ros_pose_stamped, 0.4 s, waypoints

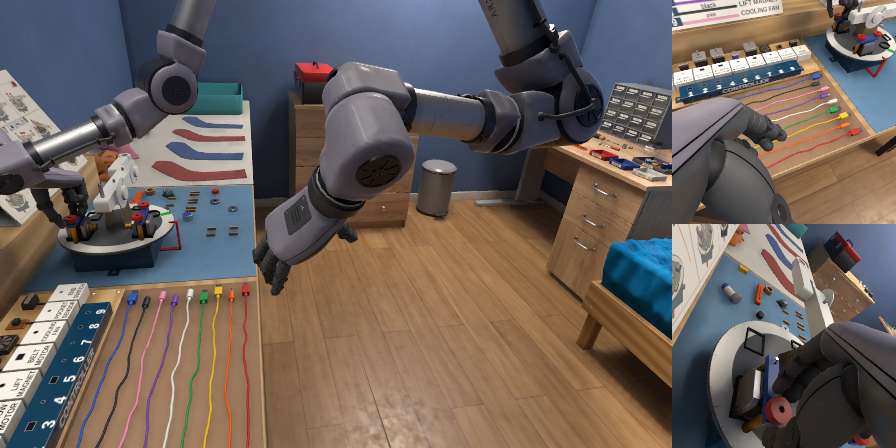R 383 -370 140, -13 2 -99, -77 -63 9, 30, tips 13 23 124, 22 68 125, 5 68 125, -12 41 59, -27 39 54. L 180 211 269, -53 -26 -81, -77 55 32, 96, tips 15 12 123, 26 -105 124, 5 -106 125, -16 -106 122, -40 -102 103. Base. Camera 493 598 568, -60 -65 -46, -75 66 5
right_pose: {position: {x: 0.3835, y: -0.3697, z: 0.1402}, orientation: {x: 0.902, y: -0.427, z: -0.062, w: 0.019}}
right_gripper: {position: 0.0296}
right_thumb: {thumb_x: 0.0131, thumb_y: 0.0234, thumb_z: 0.1241}
right_index: {index_x: 0.0223, index_y: 0.0677, index_z: 0.1251}
right_middle: {middle_x: 0.0050, middle_y: 0.0684, middle_z: 0.1246}
right_ring: {ring_x: -0.0115, ring_y: 0.0410, ring_z: 0.0593}
right_little: {little_x: -0.0274, little_y: 0.0389, little_z: 0.0536}
left_pose: {position: {x: 0.1798, y: 0.2107, z: 0.2685}, orientation: {x: 0.473, y: -0.825, z: -0.018, w: 0.310}}
left_gripper: {position: 0.0960}
left_thumb: {thumb_x: 0.0150, thumb_y: 0.0120, thumb_z: 0.1231}
left_index: {index_x: 0.0259, index_y: -0.1054, index_z: 0.1244}
left_middle: {middle_x: 0.0050, middle_y: -0.1062, middle_z: 0.1253}
left_ring: {ring_x: -0.0161, ring_y: -0.1063, ring_z: 0.1217}
left_little: {little_x: -0.0397, little_y: -0.1020, little_z: 0.1032}
base: {forward: 0.0000, left: 0.0000, turn_left: 0.000}

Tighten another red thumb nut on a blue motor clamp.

right_pose: {position: {x: 0.3846, y: -0.3697, z: 0.1425}, orientation: {x: 0.978, y: -0.200, z: -0.053, w: 0.004}}
right_thumb: {thumb_x: 0.0151, thumb_y: 0.0244, thumb_z: 0.1241}
right_index: {index_x: 0.0223, index_y: 0.0688, index_z: 0.1251}
right_middle: {middle_x: 0.0050, middle_y: 0.0686, middle_z: 0.1247}
right_ring: {ring_x: -0.0115, ring_y: 0.0400, ring_z: 0.0653}
right_little: {little_x: -0.0274, little_y: 0.0379, little_z: 0.0586}
